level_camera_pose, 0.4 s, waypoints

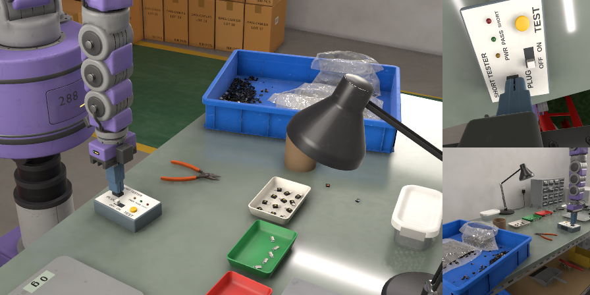R -224 736 1112, 0 100 -1, -60 -1 -80, 0. Base. Camera 798, 1 49 87, 100 -2 0
R444684528500600499440499420000 B500500500

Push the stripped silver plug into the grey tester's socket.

R444683528500600499440499420000
